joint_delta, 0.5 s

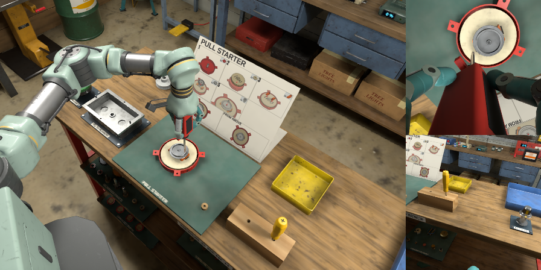R joints -23 36 67 126 -89 88 -131, 314 -410 312, 79 60 -12, 52 -76 -38, 142, tips 0 -82 147, 71 41 147, -71 41 147. L joints 86 54 -78 96 -133 122 110, 505 335 210, 0 -1 -100, -36 93 -1, 39, tips 0 23 145, 25 -14 146, -27 -14 146. Torso joints 450. Base. Camera 251 -227 950, 31 54 -78, 88 -47 3

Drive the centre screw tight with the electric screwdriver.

L488538497492504481465485t500478489i468514482m533516481 B500500500
